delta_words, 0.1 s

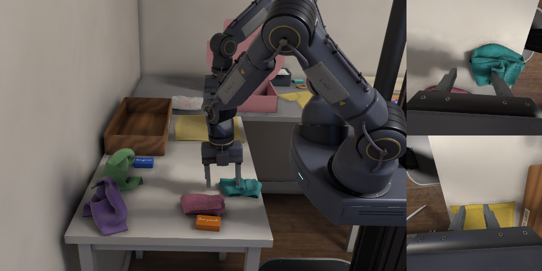R 71 461 1183, 0 100 0, -100 0 -1, 36. L 76 570 912, 9 100 0, 100 -9 -1, 72. Base. Camera 1371, 1 42 91, 100 -3 0

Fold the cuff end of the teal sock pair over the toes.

R right 0 L right 5 down 1 tipaway 0 open 5 B500500500
